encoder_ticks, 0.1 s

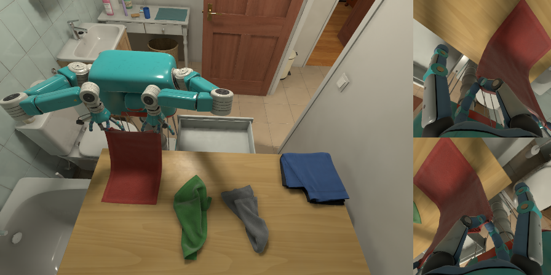R joints 93 44 -59 129 100 -98 -78, 309 -95 1075, 14 1 -99, -99 -8 -14, 1, tips 0 0 121, 75 0 122, 0 15 122, -75 0 122. L joints 99 60 -66 136 -76 89 93, 307 153 1076, 14 -1 -99, 99 -9 14, 0, tips 0 0 122, 77 0 122, 0 -14 121, -76 0 122. Torso joints 449. Base. Camera 883 376 1881, -57 2 -82, -3 100 4
3111,2543,1378,3521,3182,929,1158,1,0,0,121,75,0,122,0,15,122,-75,0,122,3170,2729,1293,3598,1188,3056,3111,0,0,0,122,77,0,122,0,-14,121,-76,0,122,449,0,0,2048

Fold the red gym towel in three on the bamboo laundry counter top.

3099,2543,1371,3528,3173,934,1160,0,0,19,106,75,0,122,0,-15,102,-75,0,122,3161,2719,1283,3600,1177,3050,3123,0,0,-19,106,77,0,122,0,12,103,-76,0,122,449,0,0,2048
